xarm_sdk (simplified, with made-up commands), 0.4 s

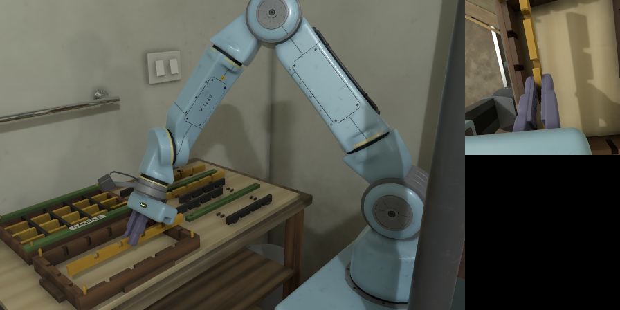R 455 325 83, -1 56 -83, 100 2 0, 7. Base. Camera -173 700 500, 64 -69 -33, -73 -68 -1
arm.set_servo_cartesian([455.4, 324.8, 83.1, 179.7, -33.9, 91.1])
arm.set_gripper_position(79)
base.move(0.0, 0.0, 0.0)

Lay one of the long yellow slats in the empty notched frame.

arm.set_servo_cartesian([455.3, 326.2, 71.5, 179.6, -33.9, 91.2])
arm.set_gripper_position(0)
base.move(0.0, 0.2, 0.0)
